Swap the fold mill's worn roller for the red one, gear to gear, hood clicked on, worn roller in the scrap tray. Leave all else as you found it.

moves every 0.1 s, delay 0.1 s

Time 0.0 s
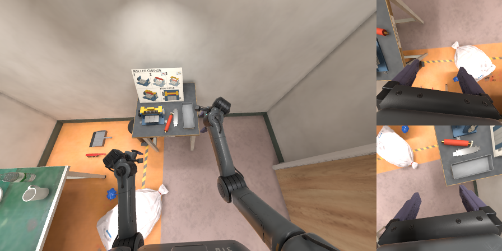C565 R521676335468595504499495600094e544641248 L424701281513599508478511403094e447653195 E497565

hold
B500501497
B499503489
B498505478
B497507466
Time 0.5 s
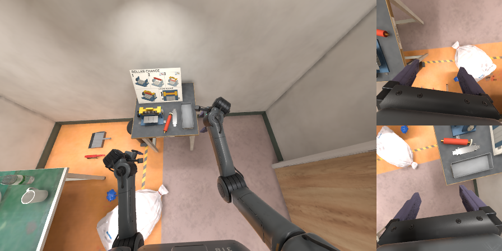C565 R524675332468595505502495600094e545640245 L425700281513599507475510404094e446652194 E497565

B496510456
B495512447
B495514440
B495515433
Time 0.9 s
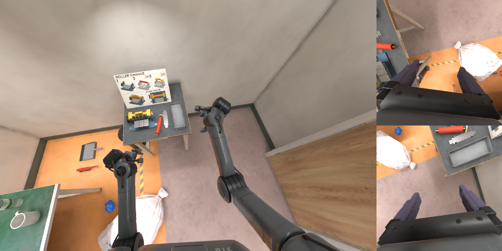C564 R525674339468595506505495600094e543638251 L425699290513599507473510404094e443650203 E497565

B495516428
B494517425
B494518423
B494518422
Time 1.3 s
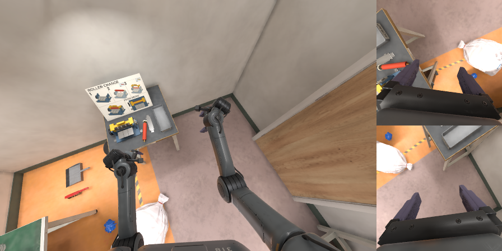C566 R525677328468595506506495600094e543642240 L425702281513599507472510405094e442654193 E497565

B494517424
B494516428
B495516433
B496514440
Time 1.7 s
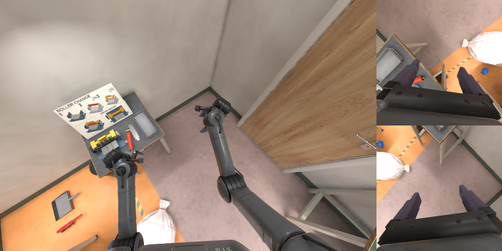C565 R527674332468595506506495600094e544639244 L426700285513599507471510405094e443651198 E497565

B496512447
B496510456
B497508466
B497505477
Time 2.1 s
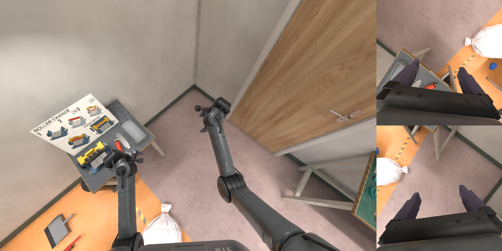C565 R525674335468595505502495600094e546639248 L427700283513599507476510404094e447651197 E497565

B498502487
hold
hold
hold
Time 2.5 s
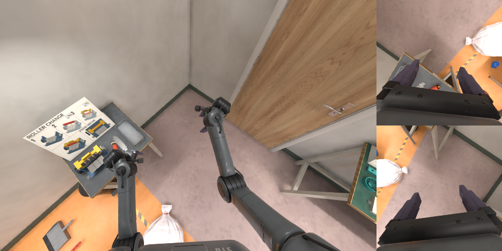C565 R520674333468595504500495600094e543639247 L422699280513599508478510403094e445651194 E497565

hold
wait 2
E508499
E530496
E562491
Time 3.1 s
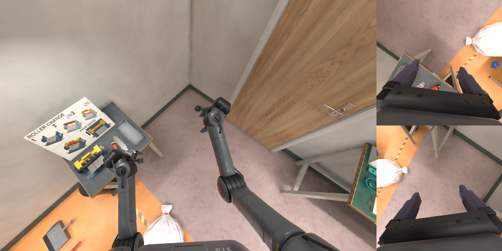C565 R520674333468595504500495600094e543639247 L423699280513599508477511403094e445651194 E498565

E595486
E618483
E628481
E623482
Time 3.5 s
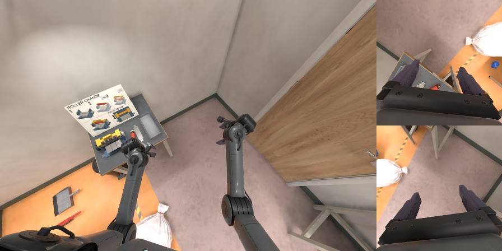C563 R548679323470595513528495596094e546644233 L440704299515599504451510413094e437656210 E522561

E602485
E569490
hold
hold
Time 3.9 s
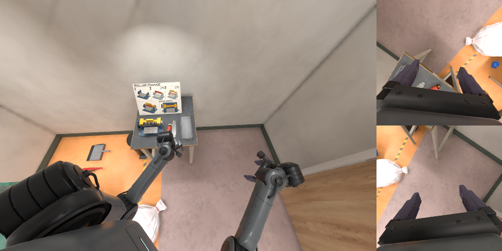C558 R585677289480595526571495571094e540642212 L478702321515599496415510448094e433654244 E546558

hold
hold
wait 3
L500500501
L501499504502502500500
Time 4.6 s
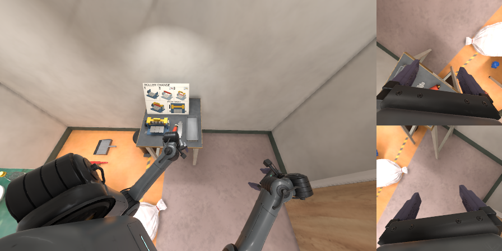C558 R589677282483595527576495564094e538642209 L486702322514599495411510455094e434654250 E548558

L502497509504505501500
L504495514506509502500
L506493520509512502500
L508491525512516503500
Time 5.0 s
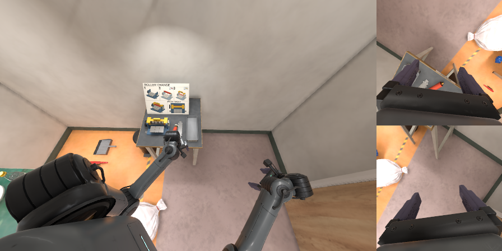C558 R589677282483595527576495564094e538642209 L487700327512599501407512465094e433654254 E548558

L510489529514519504500
L511486534516522505500
L514483536518524506500
L516481538519527508500
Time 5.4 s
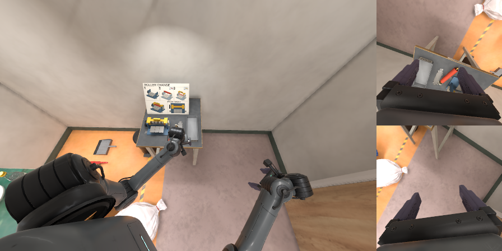C558 R589677282483595527576495564094e538642209 L491695341508598520400509497094e428654266 E548558

L517479538520529510500
L519477538521532511500
L520477537522534513500
L520477535522535515500e486484540
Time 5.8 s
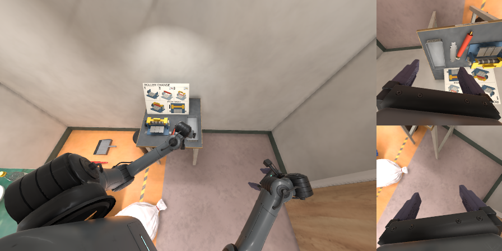C558 R589677282483595527576495564094e538642209 L499686357508588546410487542094e421649284 E548558

L519478533522535517500e486481539
L517481529522536519500
L512485527521536521500
L507488524520535523500
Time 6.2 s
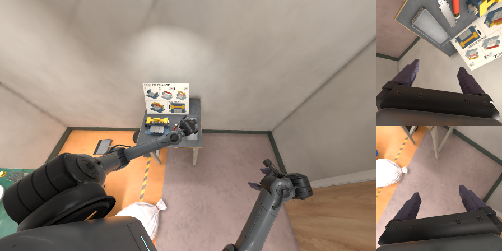C558 R589677282483595527576495564094e537642209 L507677371517573567452447570094e414639302 E548558

L502493522519534525500e479465538
L494498522517533527500e479461535
L485501522515531528500e479459530
L476504521513529528500e479458526
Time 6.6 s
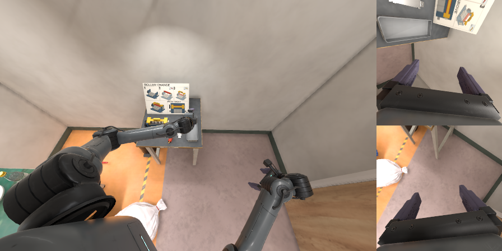C558 R589677282483595527576495564094e538641209 L506674382527562574515421560094e405622318 E548558

L467507521510527529500e479457522
L459508522508524529500e480456518
L453507522507521528500e481457513
L446506521505519527500e481458509
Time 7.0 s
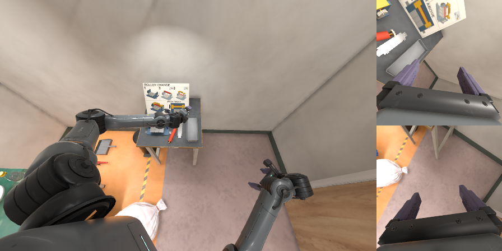C558 R589677282483595527576495564094e538642209 L491677391528563573567433532094e396603326 E548558

L441504520503516526500e482459506
L439502518501513525500e484463503
L440500516500511523500e486465501
L441498513499509520500
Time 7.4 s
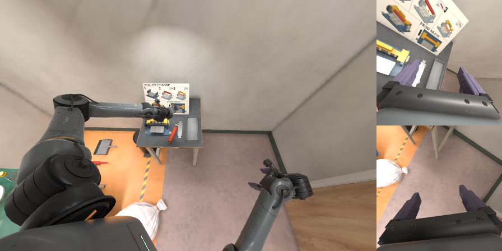C558 R589677282483595527576495564094e538642209 L465679399519569569593464510094e389586327 E548558

L444495511498507517500
L449495507498506515500
L456495505498504513500
L463496504498503511500
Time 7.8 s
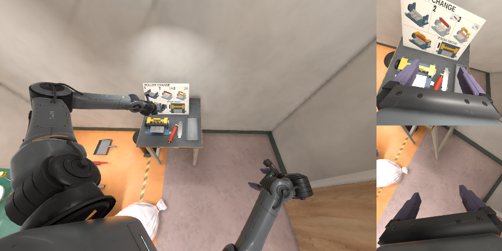C558 R589677282483595527576495564094e538642209 L441677404508574566599489500094e384575325 E548558

L471496503498502508500
L481497501498501505500
L490498501
hold
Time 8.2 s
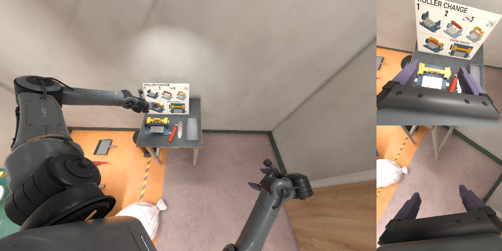C558 R589677282483595527576495564094e538642209 L430675405502577564600500498094e382571325 E548558

hold
hold
R500502500 L500502500
R500507500e500507500 L500507500e499508499
R500513500e501515500 L500513499e499515499
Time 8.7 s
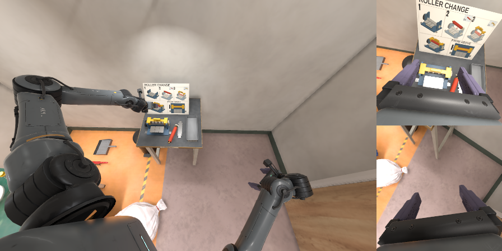C558 R589678282483595527576495564094e537643209 L429676405502577564600500498094e382572325 E548558

R500519499e501520500 L501518499e500520500
R500523500e499520500 L500523500e501522501
R500526500e497520501 L500526500e502525501
R500523500e498520501 L500524500e501523501
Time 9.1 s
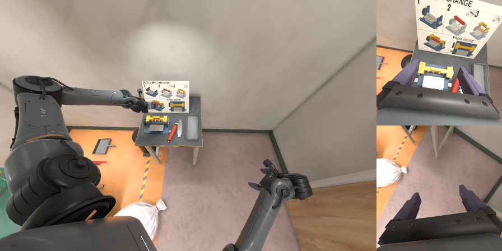C557 R591680285482595527575495566094e540645212 L429678405501577564600500499094e384575325 E548558

R500520500e500520500 L501520500e500521500
R500519500e500520500 L499520500e500520500
R500519500e500520500 L500518501e500519500
R500519500e500520500 L500519500e500519500
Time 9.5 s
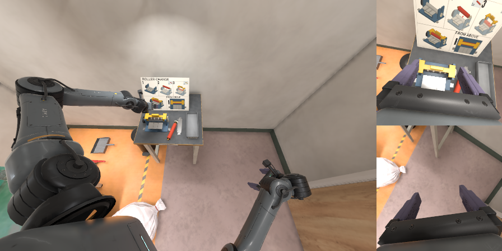C558 R591682285482595527576495565094e539646212 L431680407501577564600500498094e384576326 E548558

R500520500e500520500 L500520500e500520500
R500520500e500520500 L500520500e500520500
R500519500e501520500 L500519499e500520500
R500519500e500520500 L500519500e500520500
